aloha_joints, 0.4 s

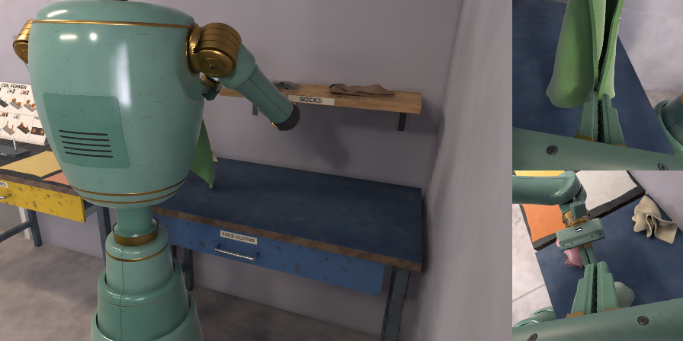R joints 45 31 -47 123 84 -92 31, 425 -30 1097, 30 60 -74, 90 -45 0, 3. L joints 44 21 -59 60 143 -89 -75, 418 27 920, -33 -86 -38, -93 36 0, 3. Torso joints 437. Base. Camera -892 -528 1390, 91 18 -36, 20 -98 2
[0.759, 0.371, -1.028, 1.045, 2.492, -1.545, -1.310, 0.03, 0.790, 0.546, -0.825, 2.142, 1.465, -1.605, 0.544, 0.02, 0.437, 0.000, 0.000, 0.000]

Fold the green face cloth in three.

[0.759, 0.371, -1.028, 1.046, 2.492, -1.545, -1.310, 0.00, 0.790, 0.546, -0.825, 2.142, 1.466, -1.605, 0.543, 0.00, 0.437, 0.000, 0.000, 0.000]
